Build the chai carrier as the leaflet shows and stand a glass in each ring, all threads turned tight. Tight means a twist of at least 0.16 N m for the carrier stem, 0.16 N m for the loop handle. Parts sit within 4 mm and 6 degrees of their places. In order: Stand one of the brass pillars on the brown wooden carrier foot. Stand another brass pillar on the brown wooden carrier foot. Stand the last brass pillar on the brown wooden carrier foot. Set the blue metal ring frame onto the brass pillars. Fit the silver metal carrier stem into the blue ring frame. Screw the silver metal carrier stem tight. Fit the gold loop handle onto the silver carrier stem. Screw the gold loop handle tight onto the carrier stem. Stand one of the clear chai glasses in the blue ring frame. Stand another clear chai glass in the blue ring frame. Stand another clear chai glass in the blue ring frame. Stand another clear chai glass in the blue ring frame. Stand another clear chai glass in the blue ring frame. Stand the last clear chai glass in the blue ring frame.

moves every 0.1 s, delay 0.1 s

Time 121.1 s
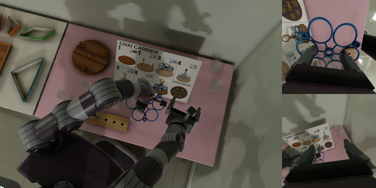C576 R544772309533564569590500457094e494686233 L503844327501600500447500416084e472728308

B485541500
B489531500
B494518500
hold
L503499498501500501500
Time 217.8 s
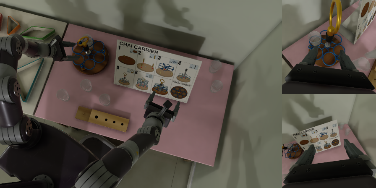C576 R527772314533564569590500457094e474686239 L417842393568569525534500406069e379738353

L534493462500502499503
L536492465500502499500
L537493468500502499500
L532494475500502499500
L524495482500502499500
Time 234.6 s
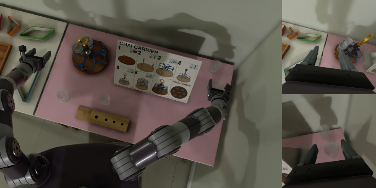C576 R602846352522559578596500473076e555755288 L380819384514564575598500481066e383727299

hold
hold
hold
R501505500500500500497
R502512501501500500494
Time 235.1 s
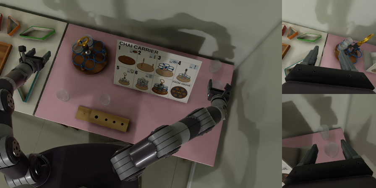C576 R603847352522559578596500473075e555755288 L380819384514564575598500481066e382727298

R502517501
R502517502500500499500
R501514502
R501510502
R500505501 L499499499
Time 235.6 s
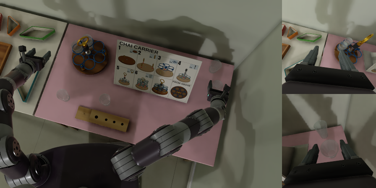C576 R604856354522559578596500473070e556765289 L380819384514564575598500481066e382727298

hold
R499499499
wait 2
R500498499500500500484
hold
R499499499
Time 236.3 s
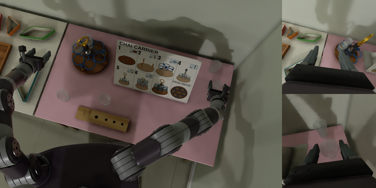C576 R604857354522559578596500473059e556767289 L380819384514564575598500481066e382727298

hold
R499499499500501500494
hold
hold
R498489501500499500500
R497478503
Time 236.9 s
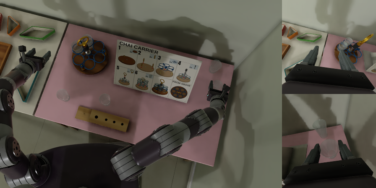C576 R604857354522559578596500472059e556767289 L380819384514564575598500481066e382727298

R496466510501498500500
R493458516501496500500
R491454520500495500500
R490452522500495500500
R490451523501495500500
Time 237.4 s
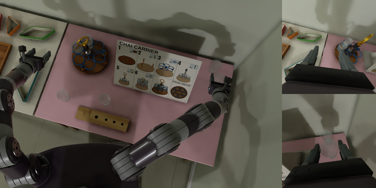C576 R602839361519559579597500477059e554752292 L380819384514564575598500481066e382727298

R490452523501495500500
R488452523501495500500
R485453523501495500500
R480456523501495499500
R475459524500495499500
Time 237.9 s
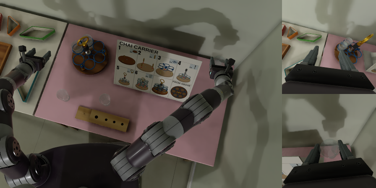C576 R596814374512558580599500485059e548734296 L380819384514564575598500481066e383727298

R468465524500495500500
R463471523501495500500
R458479521501495500500
R454485519500496500500
R451490517500497500500
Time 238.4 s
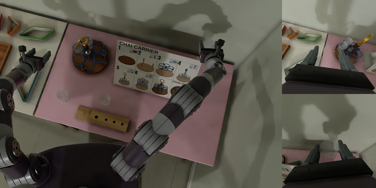C576 R578798387505558581600500494059e537722300 L380819384514564575598500481066e383727298

R450495515500497500500
R449498515501497501500
R449499515501497501500
R450500514500497500500
R450500514500497500500
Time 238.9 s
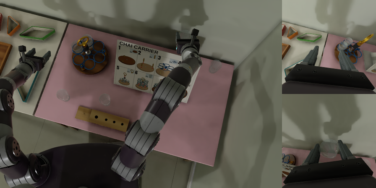C576 R551796397500558582600500499059e523717305 L380819384514564575598500481066e383727298

R449499514500497500500
R449499514500497500500
R450500514
R450500514500498500500
R450500514500497500500
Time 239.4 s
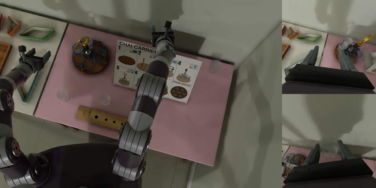C576 R523796406497558581600500504059e509717309 L380819384514564575598500481066e383727298

R450501513501497500500
R450501513501497500500
R449501513500496500500
R449503513500495500500
R449504512501495500500
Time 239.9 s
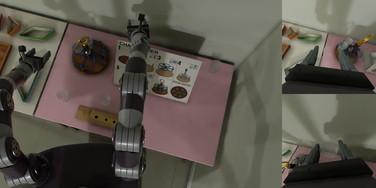C576 R495798415493558581600500509059e495722313 L380819384514564575598500481066e383727298

R450507511501494500500
R450509510500492500500
R450512508500491500500
R451516506500490501500
R454522504500489501500
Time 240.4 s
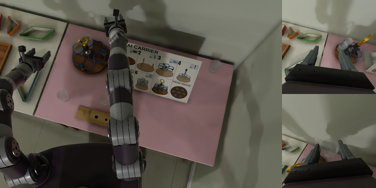C576 R467803422483558579598499522059e483730318 L380819384514564575598500481066e383727298

R458526502500488500500
R465526501500488500500
R474525499500490500500
R484519497500493500500
R492512497501496501500
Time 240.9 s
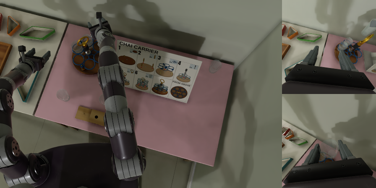C576 R445817424467559574591500541059e475742326 L380819384514564575598500481066e383727298

R497507498501498501500
R498505498500498500500
R499501499
R500501498
hold
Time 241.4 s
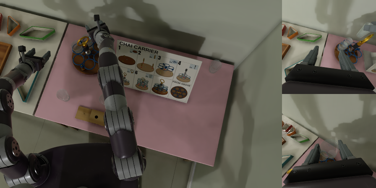C576 R442821424463559572589500546059e474746327 L380819384515564575598500481066e383727298

hold
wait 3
R502499498
hold
R502498498
hold
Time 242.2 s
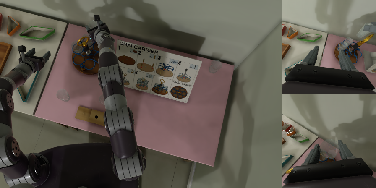C576 R442821424463559572589500546059e475746327 L380819384515564575598500481066e383727298

hold
R502504499
R503509499
R503511498
R503513496e501508504 Le500501500
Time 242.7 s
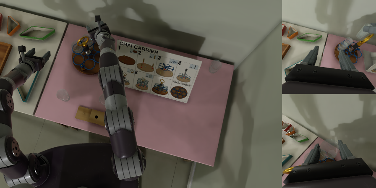C576 R443823424463559572589500546059e475748327 L380819384515564575598500481066e383727298

R503515493
R502516490
R502517485500501500500
R501514483500502500500
R500509485500502500500
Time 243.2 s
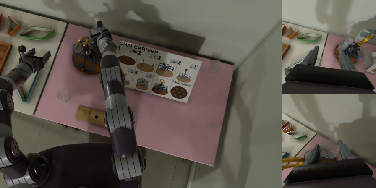C576 R444833420464559572589500545059e475752327 L380819384515564575598500481066e383727298

R500505488
R501502492500501500500
R501501494
R500500496500501500500
R500499497
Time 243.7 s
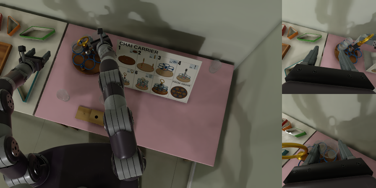C576 R444836415466559573590500543059e474753325 L380819384515564575598500481066e383727298

hold
hold
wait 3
R497506497
R495513495
R496519495
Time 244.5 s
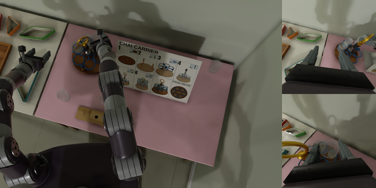C576 R443837415466559573591500542059e474754324 L380819384515564575598500481066e383727298

R497522497
R499522497
R500519497
R501514498
R501509498
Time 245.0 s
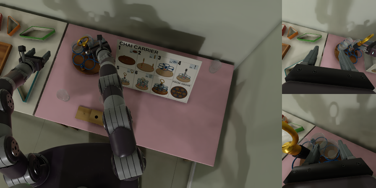C576 R442849413466559573591500542059e473765324 L380819384515564575598500481066e383727298

R501504499
R500500499
hold
hold
R501499498500500500510
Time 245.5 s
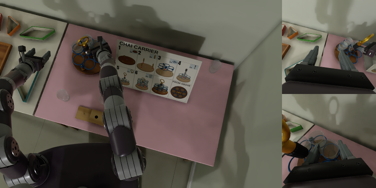C576 R442852413466559573591500542059e472768324 L380819384515564575598500481066e383727298

R501499498500500500507
R500499499
R500499499
hold
hold
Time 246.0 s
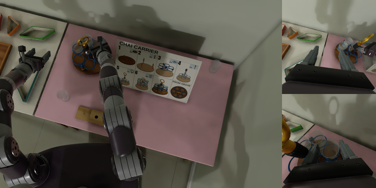C576 R442852413466559573591500542066e472768324 L380819384515564575598500481066e383727298

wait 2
R502491495
R504483491
R506477488
R507475485
R507480481
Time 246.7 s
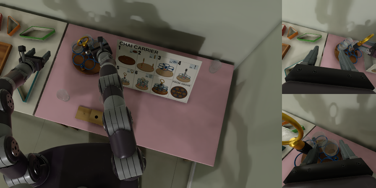C576 R443845409466559574591500542066e473760323 L380819384515564575598500481066e383727298

R505488476
R498494471499498500500
R491498467499495500503
R483501463499492500500
R476502461499489500500
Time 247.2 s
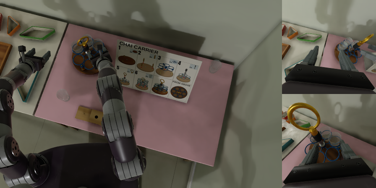C576 R442841395463559571589500546069e473748318 L380819384515564575598500481066e383727298

R471503460499486499500
R468503460499484499500
R468503460499484500500
R468504459498484500504
R467503459499484499500
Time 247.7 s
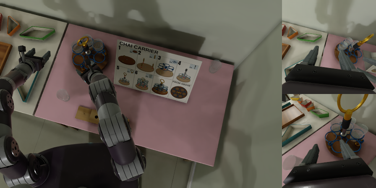C576 R426843374447561558574500568070e468745313 L380819384515564575598500481066e383727298

R467503458499484499500
R468503458499484500500
R469503460499484500500
R471503462499485499500
R475503465499486499503
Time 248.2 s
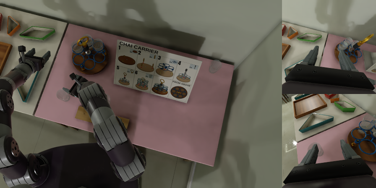C576 R408845352434563540552500586073e459744308 L379819384515564575598500481066e383727298

R482502473499489500500
R488501483499493500500
R493500489500496500500
R496500492500497500500
R497499495
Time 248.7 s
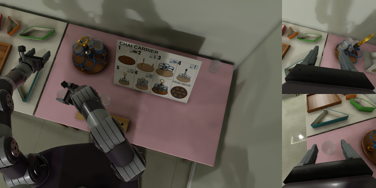C576 R400846342430564530539500592076e454744305 L379819384515564575598500481066e383727298

R499499497
R500499498
hold
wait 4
Re499500505
hold
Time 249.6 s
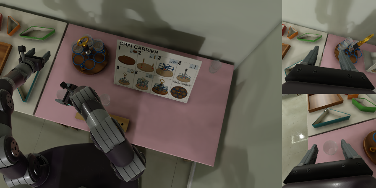C576 R399846341429564529538500593076e454744305 L379819384515564575598500481066e383727298

R501499500
hold
R501499499
R500503499500499500497
R497510500
